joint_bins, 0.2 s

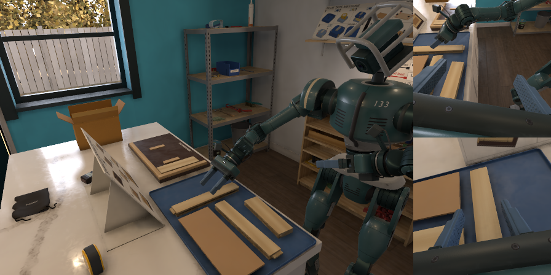R joints 37 39 -37 99 -164 64 45, 629 -276 64, 81 -8 -58, -10 -99 -1, 60. L joints 45 31 -20 106 -75 88 -54, 427 77 237, -9 -90 -43, -95 21 -24, 110. Torso joints 443. Base. Camera 1126 380 626, -55 -73 -40, -79 62 -3

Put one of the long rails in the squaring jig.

141 139 96 119 128 113 152 139 128 128 128 128 128 128 128 255 128 128 128 128
